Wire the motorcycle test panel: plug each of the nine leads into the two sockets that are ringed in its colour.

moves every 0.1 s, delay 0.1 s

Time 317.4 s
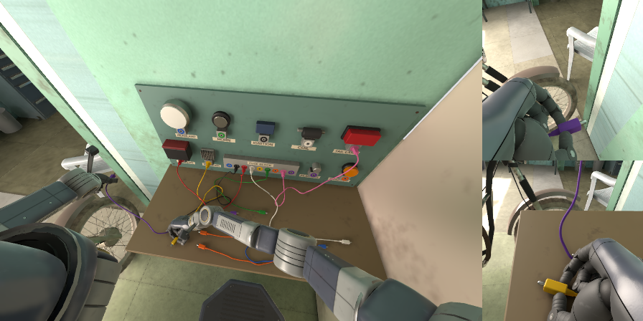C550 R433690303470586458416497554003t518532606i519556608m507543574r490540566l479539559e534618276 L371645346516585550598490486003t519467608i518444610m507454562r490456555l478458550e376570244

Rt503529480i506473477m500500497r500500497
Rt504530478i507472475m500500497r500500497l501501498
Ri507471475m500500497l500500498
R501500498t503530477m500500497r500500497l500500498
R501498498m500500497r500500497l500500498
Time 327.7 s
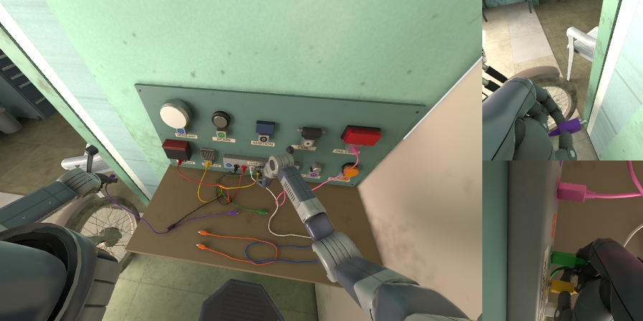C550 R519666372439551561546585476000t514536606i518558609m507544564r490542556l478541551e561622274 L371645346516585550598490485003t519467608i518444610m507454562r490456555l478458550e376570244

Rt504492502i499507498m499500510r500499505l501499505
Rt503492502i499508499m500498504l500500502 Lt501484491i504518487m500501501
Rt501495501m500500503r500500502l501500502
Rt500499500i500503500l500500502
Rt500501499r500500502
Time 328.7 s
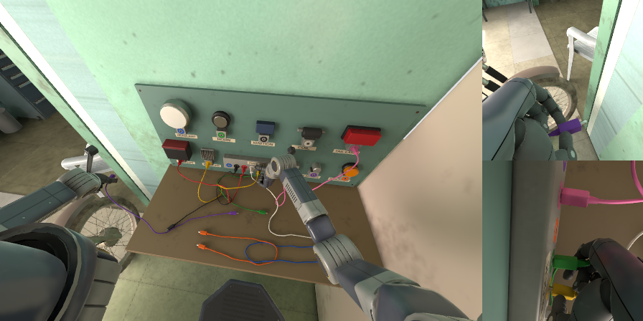C550 R520666372437549561547586480011t518529606i518567608m506544575r490541566l478539560e561623273 L371645346516585550598490485002t519467608i519444609m507455563r490456555l478458550e376570244

R499501488507494499500
R499501490506495500500i500498500
R499501492504497500500i500499500m500499500
hold
hold
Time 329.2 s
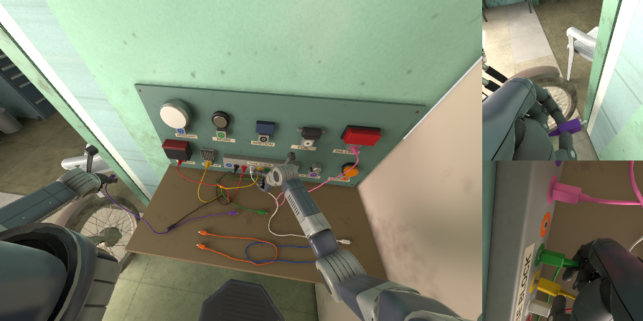C550 R519667368433543560549587492010t518529606i518565608m506544575r490540566l478539560e562627265 L371645346516585550598490485002t519467608i519444609m507455563r490456555l478458550e376570244

hold
R500499499t500504500i501495500
R500498498
R499497498t500504500i501495500
R499498498500499500500t500503500i500495500
Ri500495500
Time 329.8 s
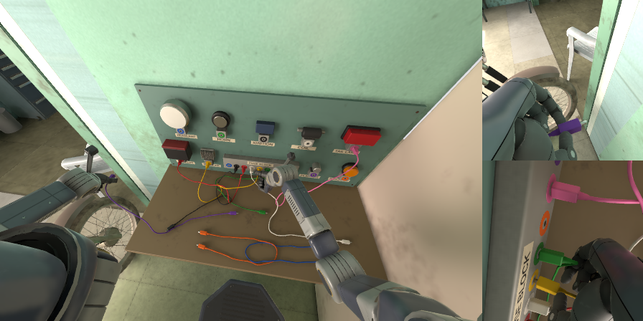C550 R518666367433543560549587492004t518533606i519560608m506543574r490540566l478539560e562627264 L371645346516585550598490486002t519467608i519444609m507455563r490456555l478458550e376570244

Rt500502500i500495500
Rt500502500i501495500
Rt500504497i501494497m500500499r500500499l501500499
Rt502517489i504483488m500500497r500500497l501500498
Rt504528480i506474478l501500497
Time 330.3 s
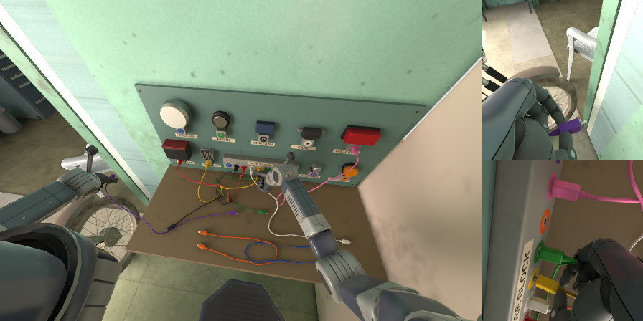C550 R518666367432543559549587493000t518534607i519556609m506543574r490540566l479539560e562627264 L371645346516585550598490485002t519467608i519444609m507455563r490456555l478458550e376570244

R502498500499501500500t504530477i507473475m500500497r500500497
R503497501497502501500m500500497r500500497l501500497
R504496503495503501500t505530477i508471473m500500497r500500497
R505495505493505501500m500500497r500500497l500500498
R505494508492506501500i509468471m500500497r500500497l500500498
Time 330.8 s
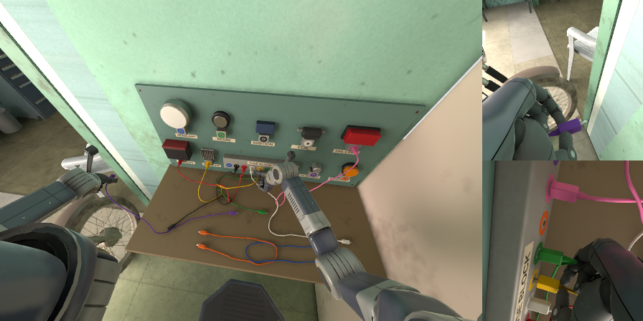C550 R519666368433546559548587488000t517539605i518559611m506543569r490540562l479539556e562626267 L371645346516585550598490485002t519467608i519444609m507455563r490456555l478458550e376570245

R503492511492506502500t503511499i507476477m500500497l500500498
R501493509493504501500t502507504i505479481m500500497r500501497l500501498
R501493509495503501500m500500497l500501498
R501495509t503507503i506478478m500501498
Rm500501498r500501499l500501499
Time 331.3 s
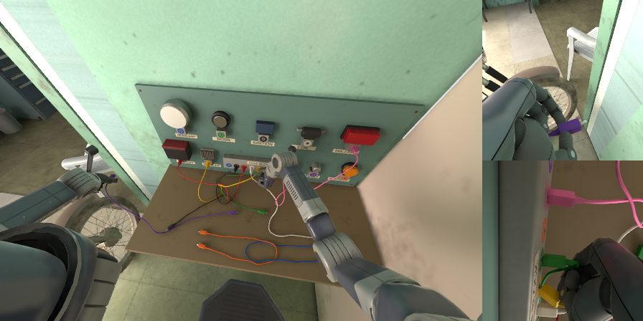C550 R520664371438552558545585471000t520557591i520546606m506543565r490540558l479540552e561622275 L371644346516585550598490486002t519467608i519444609m507455563r490456555l478458550e376570245

Rt502508502m500501499
Rm500501499r499501499
Rt502508502r499501499l500501499
Ri506478476r499502499
hold
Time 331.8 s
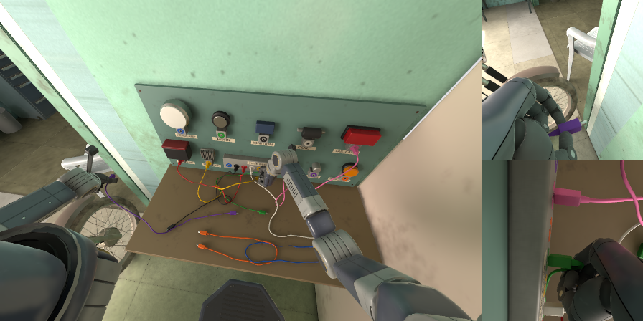C550 R520664371438553558544585470000t520557592i520546606m506545563r490541556l478541551e561621276 L371645346516585550598490485002t519467608i519444609m507455563r490456555l478458550e376570244

R501499499500500500500
hold
hold
hold
hold
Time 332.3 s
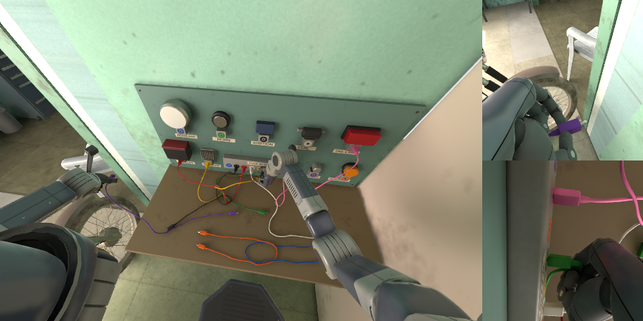C550 R520664371438553558544585470000t520557592i520546606m506545563r490543556l478542551e561622275 L371645346516585550598490485002t519467608i519444609m507455563r490456555l478458550e376570244

hold
R500499495
R500499491
R499499485
R498499480
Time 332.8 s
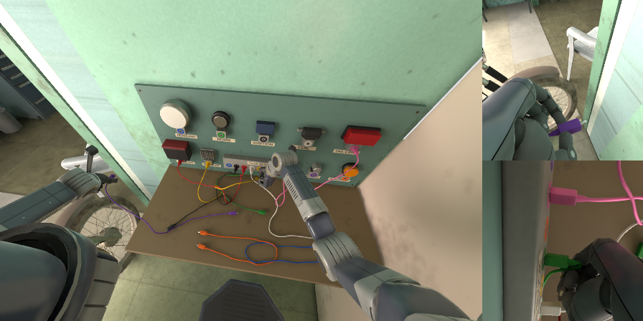C550 R519664369438553558544585470000t520557592i520546606m506545563r490543556l478542551e561622274 L371645346516585550598490486002t519467608i519444609m507455563r490456555l478458550e376570244

R499499481
R499500487
R500500494
R500500498
Rt502507503i505481480m500500499r500501499l500500499
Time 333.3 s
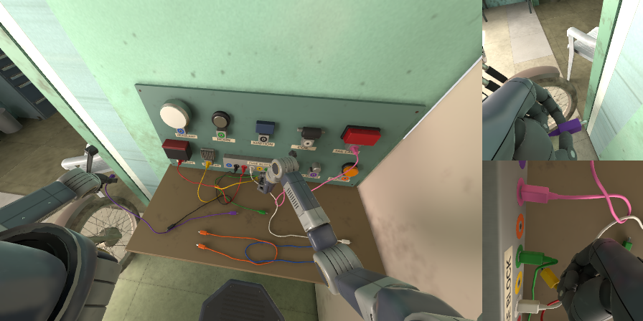C550 R519664363438553558544585470000t520557592i520546606m506545563r490543556l478542551e561626268 L371644346516585550598490486002t519467608i519444609m507455563r490456555l478458550e376570245

Rt501504505i504484484m500501497r500501498l500501498
R501499498t501502505i504486486m500500498
R500498495t499493509i502495492m500499501r500499501l500499501
R500497492t496476515i498514500m500498506r500497506l501497504
R499494487t497465515i497527501m500498509r500497511l501498508
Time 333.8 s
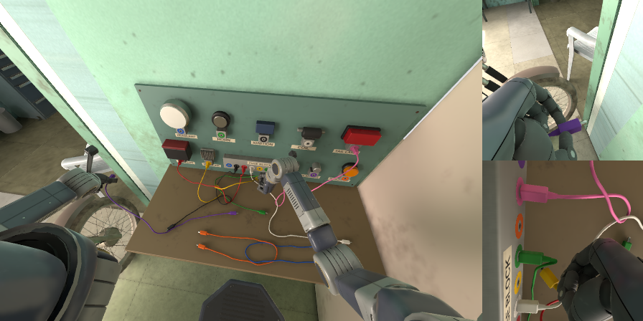C550 R518664362438553558544585470000t520557592i520547606m506545561r490543554l478542549e561626268 L371645346516585550598490485002t519467608i519444609m507455563r490456555l478458550e376570244

R499492482t497464514i497527501m500499512l501498506
R498491480i498516500
R498492480r500500502l500500502
R499494484r500500501l500500502
R500496490
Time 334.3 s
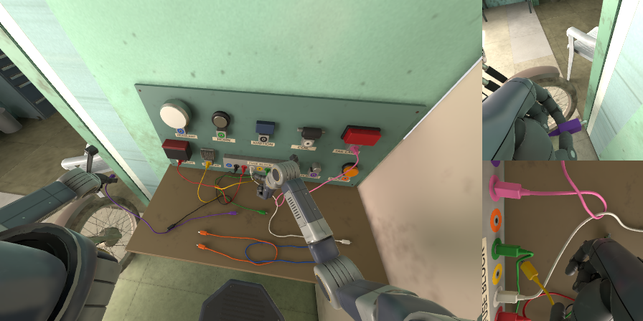C550 R517660353438553558544585470024t516520607i516575608m506543574r490540565l478539557e561629261 L371645346516585550598490485002t519467608i519444609m507455563r490456555l478458550e376570244

R500498495l501500502
hold
hold
hold
R501500500499503502500t500501500
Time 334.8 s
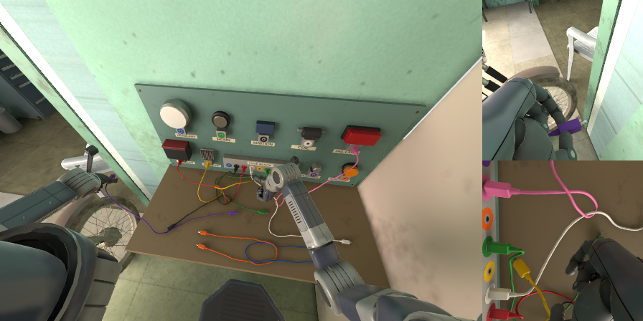C550 R517659351438553558544585470025t516519606i516575608m506543575r490540566l479539559e560630259 L371645346516585550598490486002t519467608i519444609m507455563r490456555l478458550e376570244

R502501501498507504500t500505499i501495498m500500499r500500499l500500499
R502502503497511506500t500502500i500498500r500500501l500499500
R502503503495513507500t501506499i501493498m500500498r500500499l500500499
R503503504495515507500t501499500i500501501m500500501r500500501l500500501
R502504504495515508500t501503499i501494499m500500499r500500499l500500499
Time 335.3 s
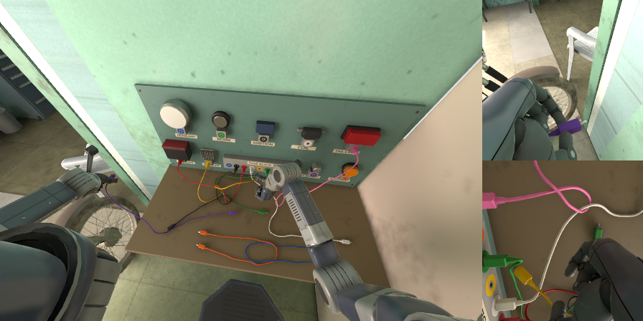C550 R518661353444551565530586458018t517524606i517570606m506543573r490540566l479539559e560630260 L371645346516585550598490485002t519467608i519444609m507455563r490456555l478458550e376570244

R502504504495515508500t500497500i500503501m500500501r500500501l500500501
R503503504495515508500t499498501
R502502505496514508500i499504501e488500501
R502502504496513507500e474501498
R501504504496511505500e469500498
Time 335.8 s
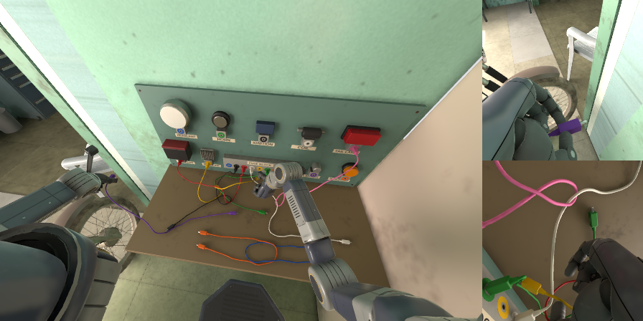C550 R519663357456550574504584446021t516522607i517572607m506543574r490540566l478539560e557629261 L371645346516585550598490486002t519467608i519444609m507455563r490456555l478458550e376570244

R500505504497509504500e474498500
R499505505498506503500e483497503
R499505506
R498504507
R497504507
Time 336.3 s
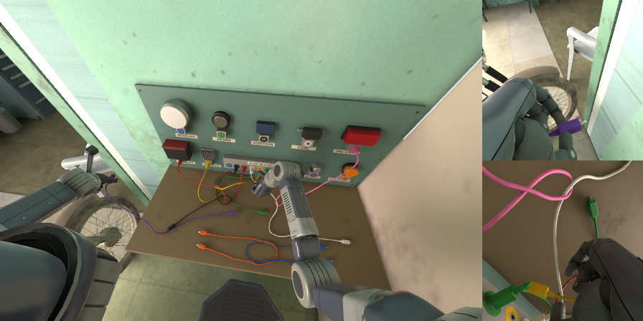C550 R518666360462551577493581442021t516522607i517572608m506543574r490540567l478539560e546629261 L371645346516585550598490486002t519467608i519444609m507455563r490456555l478458550e376570244

R497504506
R498503504
R499501502
hold
hold
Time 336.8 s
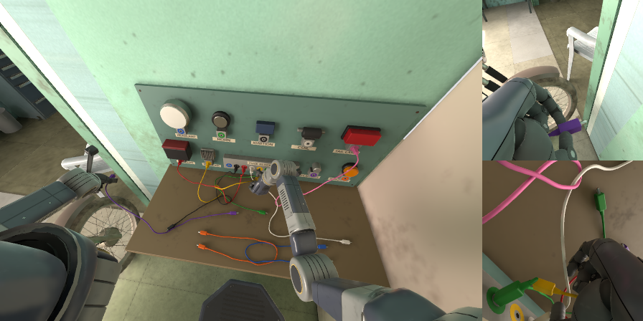C550 R517667363462551577493581442021t516522607i517572608m506543574r490540567l478539560e545627264 L371645346516585550598490486002t519467608i519444609m507455563r490456555l478458550e376570244

R501500500t500502500i500498500
R500501501t501505500i501495500
R499502502
R499502503i501495500
R499501503i500497500
R500501502t500501500
